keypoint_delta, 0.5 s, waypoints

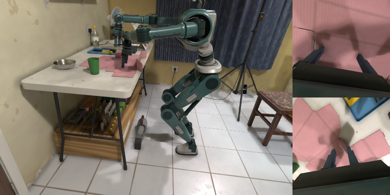R -235 299 1515, -6 99 -10, 51 11 85, 34. L -154 397 1299, -15 99 2, 10 0 99, 104. Base. Camera 1153, 2 47 88, 100 -4 0

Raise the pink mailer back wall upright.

R496523485515507514470496530 L501513499505500496503501505 B500500500
